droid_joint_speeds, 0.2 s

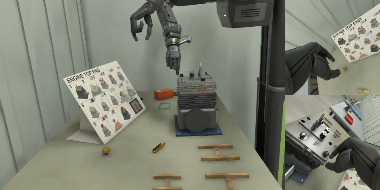R joints 94 17 -125 117 58 -23 27, 331 67 965, 0 0 -100, -2 100 0, 5, tips 13 27 104, 13 52 105, 5 37 62, -8 34 55, -18 33 50. L joints 88 78 -84 133 61 -73 59, 454 270 1136, 0 0 -100, -100 0 0, 14, tips 12 -21 104, 13 -59 106, 5 -37 62, -8 -33 55, -18 -33 50. Torso joints 835. Base. Camera 352 1165 1184, 12 -95 -27, -99 -11 -8

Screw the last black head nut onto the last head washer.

[0.12, 0.21, 0.02, 0.13, 0.06, -0.05, 0.07, 0.94, 0.000, 0.000, 0.000, 0.000, 0.000, 0.000, 0.000, 0.000, 0.000, 0.000, 0.000, 0.000, 0.000, 0.000, 0.000, 0.00, -0.01, 0.00, 0.00, 0.00, 0.00, 0.00, 0.82, 0.000, 0.000, 0.000, 0.000, 0.000, 0.000, 0.000, 0.000, 0.000, 0.000, 0.000, 0.000, 0.000, 0.000, 0.000, 0.000, 0.000, 0.000, 0.00]
